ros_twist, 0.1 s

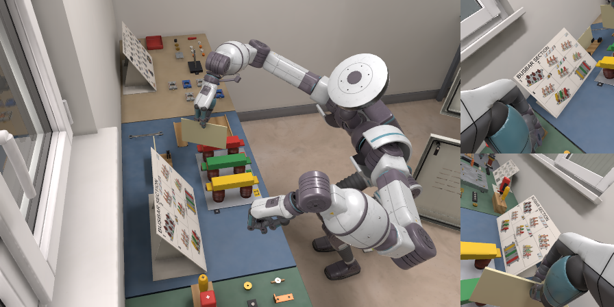R 801 -68 265, 10 5 -99, 66 75 10, 0, tips 21 50 153, 26 67 154, 8 56 79. L 716 549 305, 0 0 -100, -91 42 0, 0, tips 30 -55 100, 26 -59 154, 8 -55 93. Base. Camera 988 1242 1262, -17 -73 -66, -98 21 2

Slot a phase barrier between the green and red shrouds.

right_twist: {linear: {x: -0.132, y: 0.020, z: -0.038}, angular: {x: -0.01, y: -0.01, z: 0.76}}
right_gripper: {position: 0.000}
right_thumb: {thumb_x: 0.000, thumb_y: 0.000, thumb_z: 0.000}
right_index: {index_x: 0.000, index_y: 0.000, index_z: 0.000}
right_middle: {middle_x: 0.000, middle_y: 0.000, middle_z: 0.000}
left_twist: {linear: {x: 0.000, y: 0.000, z: 0.000}, angular: {x: 0.00, y: 0.00, z: 0.00}}
left_gripper: {position: 0.000}
left_thumb: {thumb_x: 0.000, thumb_y: 0.000, thumb_z: 0.000}
left_index: {index_x: 0.000, index_y: 0.000, index_z: 0.000}
left_middle: {middle_x: 0.000, middle_y: 0.000, middle_z: 0.000}
cmd_vel: {linear: {x: 0.000, y: 0.000}, angular: {z: 0.00}}
